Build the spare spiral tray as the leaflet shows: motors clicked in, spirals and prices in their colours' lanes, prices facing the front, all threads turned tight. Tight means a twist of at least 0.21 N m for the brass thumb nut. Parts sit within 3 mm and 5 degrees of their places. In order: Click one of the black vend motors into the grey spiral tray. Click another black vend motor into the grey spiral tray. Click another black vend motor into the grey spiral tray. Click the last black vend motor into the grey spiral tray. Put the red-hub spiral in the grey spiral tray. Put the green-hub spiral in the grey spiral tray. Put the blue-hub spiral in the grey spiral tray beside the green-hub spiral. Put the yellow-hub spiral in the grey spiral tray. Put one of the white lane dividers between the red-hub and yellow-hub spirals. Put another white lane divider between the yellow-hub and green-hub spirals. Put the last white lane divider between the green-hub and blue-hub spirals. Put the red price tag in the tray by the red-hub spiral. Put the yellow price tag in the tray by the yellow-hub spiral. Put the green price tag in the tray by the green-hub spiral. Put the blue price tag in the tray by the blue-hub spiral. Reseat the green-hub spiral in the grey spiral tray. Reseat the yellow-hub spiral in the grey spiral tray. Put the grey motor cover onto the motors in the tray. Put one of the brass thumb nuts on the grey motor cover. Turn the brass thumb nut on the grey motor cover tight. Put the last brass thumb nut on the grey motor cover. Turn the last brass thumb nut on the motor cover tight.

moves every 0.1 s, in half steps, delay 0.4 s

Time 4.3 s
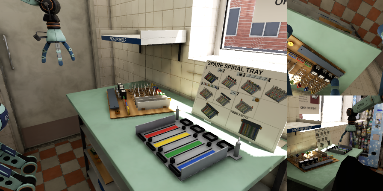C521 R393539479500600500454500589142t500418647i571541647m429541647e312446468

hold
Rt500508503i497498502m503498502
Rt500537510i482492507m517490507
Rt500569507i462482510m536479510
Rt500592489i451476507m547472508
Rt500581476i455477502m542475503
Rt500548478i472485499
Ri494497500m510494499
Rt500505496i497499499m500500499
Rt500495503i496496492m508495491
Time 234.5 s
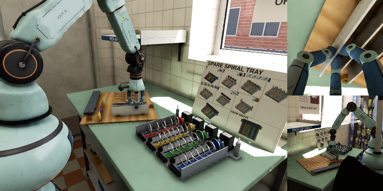C521 R489595468500600499487501599006t500494646i511508647m489508647e456461431

R570472434500482500500
R572476428500480500500
R576482425498478499500
R579490423498478499500
R578500424498478499500
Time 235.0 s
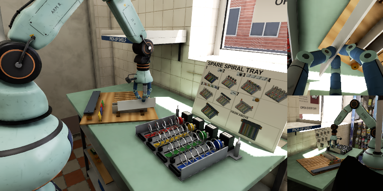C521 R500583457500600500477500597006t500494646i511508647m489508647e457454421

R573516431501480498500
R563532437501482498500
R548546454498488499500
R528552474498492499500
R512546488
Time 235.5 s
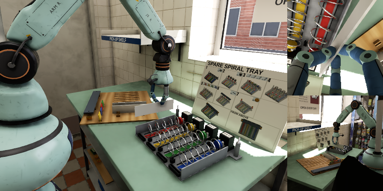C521 R521579437499600500458500591006t500494646i511508647m489508647e465456411

R504534495
R501516498
R500506500
hold
hold
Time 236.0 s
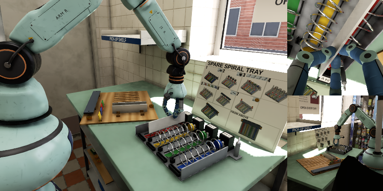C521 R532591427499600500449500586006t500494646i511508647m489508647e475465407

hold
R501504498501500503500
R502508496505500504500
R502510496505500504500
R501510498503500504500
R500512500
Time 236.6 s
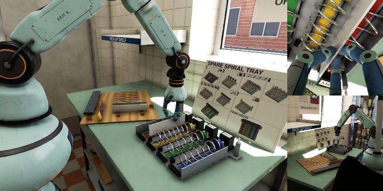C521 R532593426500600500449500586006t500494646i511508647m489508647e476466408

R500512500
R500510500
R500510500
R500512500
R500512500
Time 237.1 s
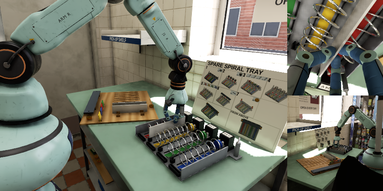C521 R532596426497600502449496586006t500494646i511508647m489508647e479469407

R502510501
R500508500
R500506500
hold
hold
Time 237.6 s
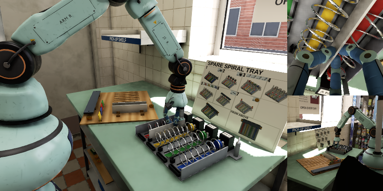C521 R533599426497600502449496586006t500494646i511508647m489508647e480471407

Rt500495501i506503500m493504500
Rt500492501m494503499
Rt500490501i506503499
Ri507504500m493504500
Rt500499500i502501500m497502501
Rt500506500i500500501
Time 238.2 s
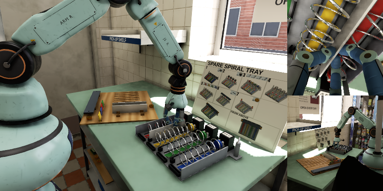C521 R533600426497600503449496586006t500494646i511508647m489508647e480471407

Rt500509500m501500501
Rt500507499m501499500
Rt500502500m500499500
Ri500499499
Rt500498500
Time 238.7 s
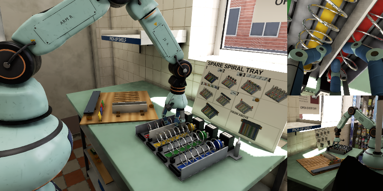C521 R533600426497600502449496586023t500486647i518512647m481512647e480471407

hold
hold
Ri501500500
R500494500m499500499
R500486500
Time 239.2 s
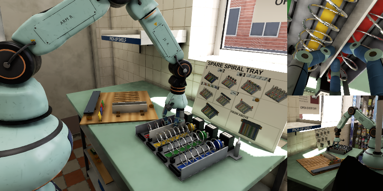C521 R533600426497600502449496586018t500491647i517511647m481511647e480471407

R500480500
R500480500
R500484500
hold
hold
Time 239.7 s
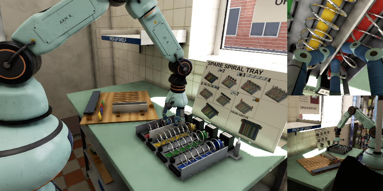C521 R533598426497600502449496586019t500490647i518510647m481511646e480471407

hold
R496488505499504502500t500490500m502499500
R489476513499510502500
R475474528500522500500
R462480542500534500500
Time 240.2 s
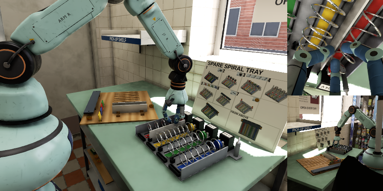C521 R533595426497600502449496586019t500490647i518510647m481511646e478469407

R452490550497542501500
R446494556497548501500
R439498568497554501500
R432498576500562500500
R427498578500566500500
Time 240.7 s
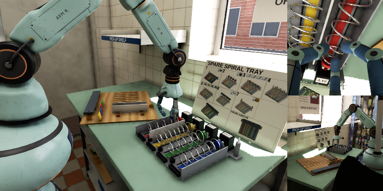C521 R526590433497600502467497594024t500480647i518510647m482510646e474464409

R427496578499566502500
R428496576499566502500
R430498577498564499500
R436498569500558500500
R442500561500552500500
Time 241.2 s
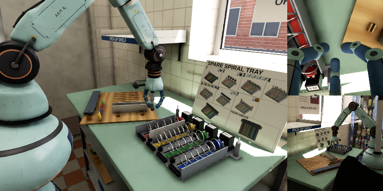C521 R508589452498600502521499598024t500480647i518510647m482510646e465460419

R453506553500546500500
R461514545500538500500
R473520529502526501500
R487524514502512501500
R496516505
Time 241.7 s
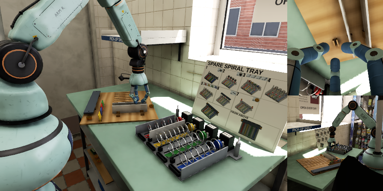C521 R491589470500600501568499573024t500480647i518510647m482510646e455458429

R499504502
R500500500500500500500
hold
hold
hold
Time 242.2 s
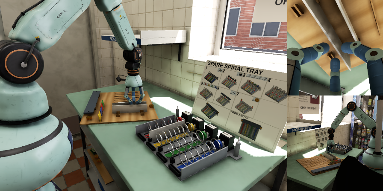C521 R486594476500600501579499561024t500480647i518510647m482510646e453461434

R500504500
R501510498499502502500
R501512498
R501512498498500499500
R500512500498500499500
R500510500
R500510500
R500512500
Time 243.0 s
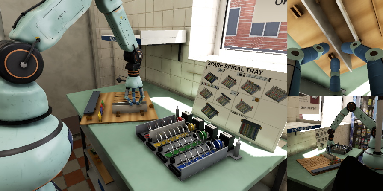C521 R486595476499600501580500560024t500480647i518510647m482510646e454462435

R500510500
hold
hold
Rt500504500i497498500m503498500
Rt500508500i494496500m506497501
